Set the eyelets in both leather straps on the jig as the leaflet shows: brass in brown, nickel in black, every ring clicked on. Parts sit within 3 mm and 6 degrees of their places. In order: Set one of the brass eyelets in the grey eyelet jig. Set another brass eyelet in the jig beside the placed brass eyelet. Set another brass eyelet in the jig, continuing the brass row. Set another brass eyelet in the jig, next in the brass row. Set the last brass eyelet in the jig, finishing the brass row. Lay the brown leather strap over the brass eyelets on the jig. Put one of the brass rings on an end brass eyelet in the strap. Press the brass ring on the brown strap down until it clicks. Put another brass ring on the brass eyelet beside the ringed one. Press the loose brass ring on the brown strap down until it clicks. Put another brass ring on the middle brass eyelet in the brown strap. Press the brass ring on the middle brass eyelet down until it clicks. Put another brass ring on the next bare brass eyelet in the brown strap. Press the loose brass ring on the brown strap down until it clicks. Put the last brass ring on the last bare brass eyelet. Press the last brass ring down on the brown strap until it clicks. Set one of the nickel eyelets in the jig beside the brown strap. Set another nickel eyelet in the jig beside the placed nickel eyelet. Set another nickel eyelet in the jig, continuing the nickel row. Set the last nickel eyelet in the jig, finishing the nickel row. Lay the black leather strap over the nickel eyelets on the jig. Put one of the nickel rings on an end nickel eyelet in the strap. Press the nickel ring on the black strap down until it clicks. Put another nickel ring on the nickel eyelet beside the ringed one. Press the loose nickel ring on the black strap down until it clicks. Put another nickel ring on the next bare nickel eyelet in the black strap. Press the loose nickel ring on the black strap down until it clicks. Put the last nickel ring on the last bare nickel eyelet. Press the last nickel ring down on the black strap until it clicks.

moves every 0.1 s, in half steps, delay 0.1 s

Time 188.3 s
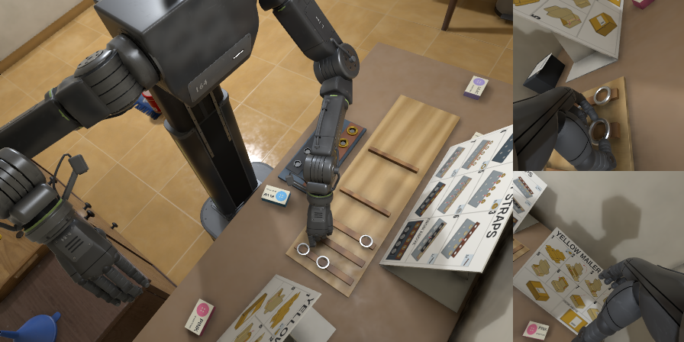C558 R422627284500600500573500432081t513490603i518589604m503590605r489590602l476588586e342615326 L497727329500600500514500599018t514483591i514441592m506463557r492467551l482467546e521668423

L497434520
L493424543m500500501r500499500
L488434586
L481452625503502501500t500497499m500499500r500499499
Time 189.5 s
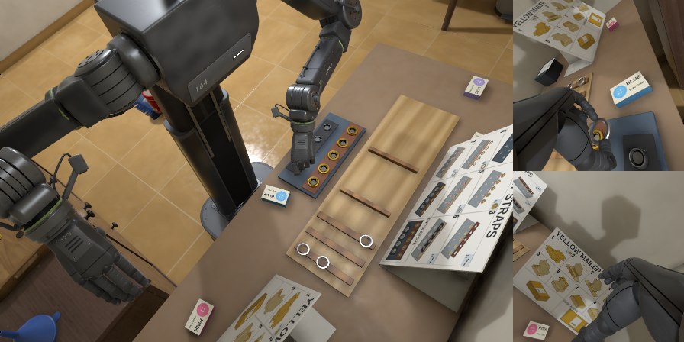C558 R422627284500600500573500432081t513490603i518589604m503590605r489590602l476588586e342615326 L490714378500600500514500599018t514483591i514441592m506462553r491464548l482465543e528661467

L497536525500500500500t500497498i501505498
Lt500498499i501504499m500501501r500501501l501500501
L500508504m500501502r500501502l501501502
hold
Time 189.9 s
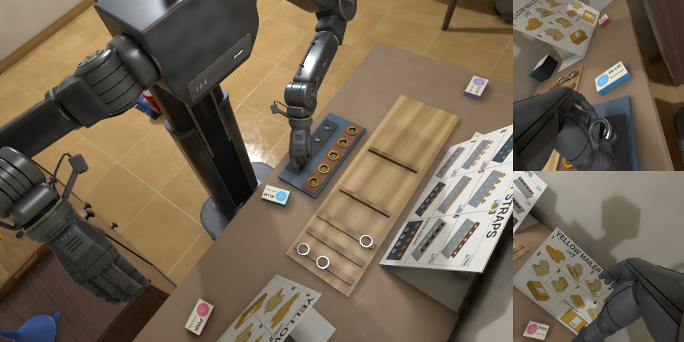C558 R422627284500600500573500432081t513490603i518589604m503590605r489590602l476588586e342615326 L489720384500600500515500599018t514483591i514441592m506462553r491464547l481465543e526659473

Lm500500502
hold
L500504500
L499514498
L497522499
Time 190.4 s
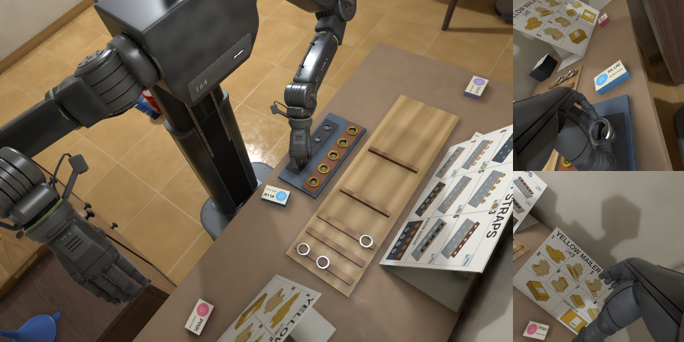C558 R422627284500600500573500432081t513490603i518589604m503590605r489590602l476588586e342615326 L489721385500600500514500599018t514483591i515441592m506463556r491465549l482466545e526660473

L497522499
L498518501
L500514500
L501510502t500499499i500502499
